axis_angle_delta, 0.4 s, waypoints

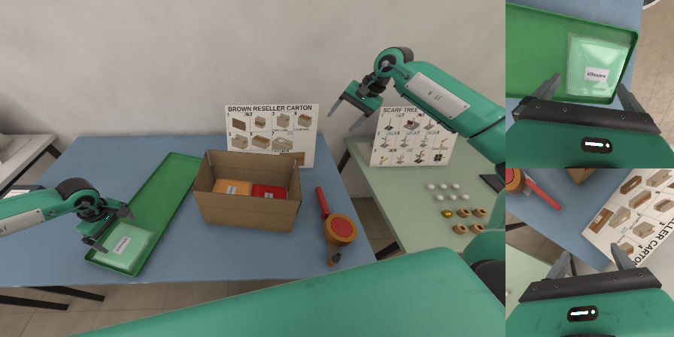R 620 -438 315, 18 25 -95, 69 66 30, 80. L 464 378 87, -7 3 -100, -88 46 8, 110. Base. Head -11 49. Camera 131 -16 699, 65 -13 -75, -20 -98 0

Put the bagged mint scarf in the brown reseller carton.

right position: 0.1 0.1 0.0
left position: -0.1 0.1 -6.2
base: 0.0 0.0 0.0
